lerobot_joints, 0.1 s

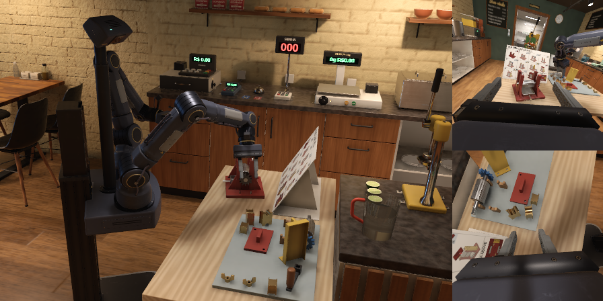R joints -3 36 16 84 125 -90 136, 503 -253 173, -6 -51 -86, -98 20 -4, 46. L joints 47 -17 -2 150 84 73 38, 326 204 266, 82 -57 -7, -56 -82 11, 110. Torso joints 482. Base. Camera -22 -1740 886, 26 90 -36, 96 -27 3
{"right_j1.pos": -2.8, "right_j2.pos": 36.5, "right_j3.pos": 16.4, "right_j4.pos": 83.7, "right_j5.pos": 124.9, "right_j6.pos": -89.7, "right_j7.pos": 136.1, "right_grip.pos": 42, "left_j1.pos": 46.9, "left_j2.pos": -16.9, "left_j3.pos": -2.4, "left_j4.pos": 150.2, "left_j5.pos": 84.0, "left_j6.pos": 73.0, "left_j7.pos": 38.3, "left_grip.pos": 100, "t1.pos": 481.9, "forward.pos": 0.0, "left.pos": 0.0, "turn_left.pos": 0.0}

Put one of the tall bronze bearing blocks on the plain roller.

{"right_j1.pos": -0.1, "right_j2.pos": 37.7, "right_j3.pos": 13.3, "right_j4.pos": 87.6, "right_j5.pos": 120.8, "right_j6.pos": -86.7, "right_j7.pos": 136.1, "right_grip.pos": 42, "left_j1.pos": 46.9, "left_j2.pos": -16.9, "left_j3.pos": -2.4, "left_j4.pos": 150.2, "left_j5.pos": 84.0, "left_j6.pos": 73.0, "left_j7.pos": 38.3, "left_grip.pos": 100, "t1.pos": 481.9, "forward.pos": 0.1, "left.pos": 0.0, "turn_left.pos": 0.0}
